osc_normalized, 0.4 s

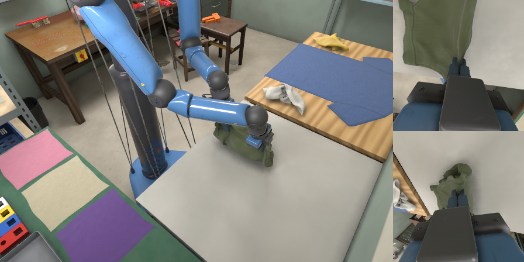R 549 34 274, 6 34 -94, -4 -94 -34, 6. L 387 48 275, 26 -1 -97, -5 -100 -1, 8. Base. Camera 755 -623 1047, -43 54 -72, 80 60 -3

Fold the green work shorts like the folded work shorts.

[-0.003, -0.088, -0.078, 0.000, 0.000, 0.000, 0.90, -0.003, -0.089, -0.073, -0.011, 0.017, 0.008, 0.88, 0.000, 0.000, 0.000]
